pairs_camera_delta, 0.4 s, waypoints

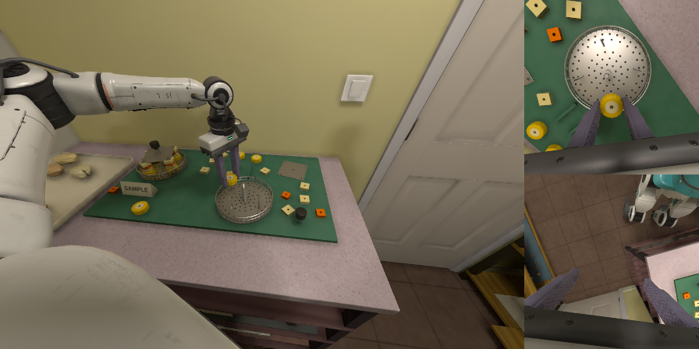R 428 107 136, 0 78 63, -85 -33 41, 128. L -103 12 566, 0 77 64, -62 50 -61, 43. Base. Head 32 39. Camera 432, 0 -78 -63

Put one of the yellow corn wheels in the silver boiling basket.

R: position x=+0 y=-1 z=+2 rotation rx=-0.2 ry=+0.0 rz=+0.0 | L: position x=-2 y=+44 z=+35 rotation rx=-0.4 ry=-0.1 rz=+0.1 grip=-6 | base forward=+0 left=+0 turn_left=+0.0 | head pan=-0.5 tilt=+0.0
